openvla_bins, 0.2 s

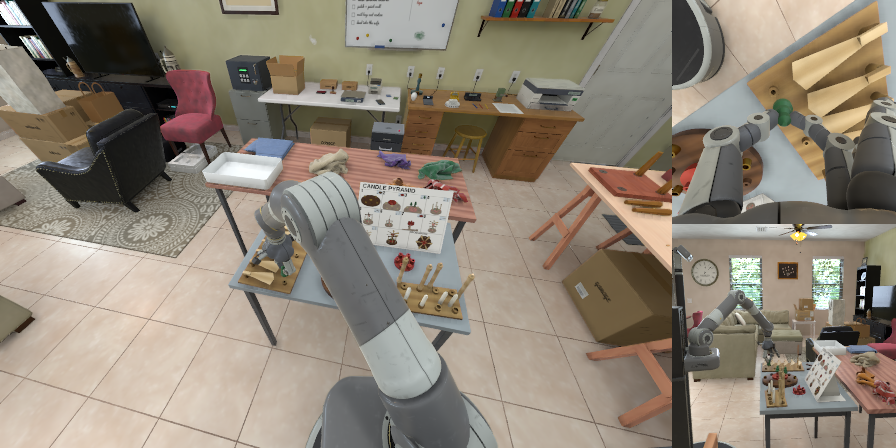R -205 169 931, -4 68 73, -69 -54 47, 11, tips 0 -18 175, 30 116 164, 0 16 177, -30 114 166. Base. Head 1 44. Camera 862, 0 -72 -70

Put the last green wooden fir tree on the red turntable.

128 127 127 128 128 128 0 128 128 128 128 124 131 128 128 128 128 124 130 128 128 128 128 128
